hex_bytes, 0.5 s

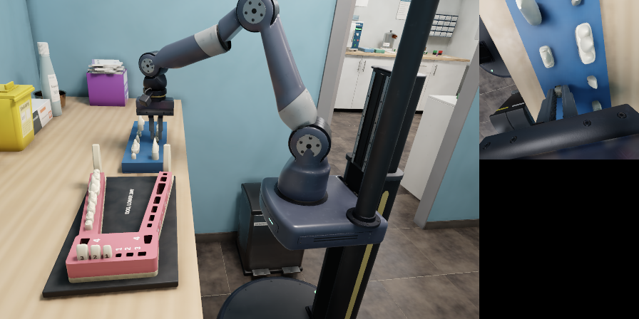R -237 394 990, 0 100 0, -98 0 -19, 13. Base. Camera 453, 3 42 91, 100 -8 0

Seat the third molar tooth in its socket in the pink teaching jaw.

9457D24D280380080FFFF800800800
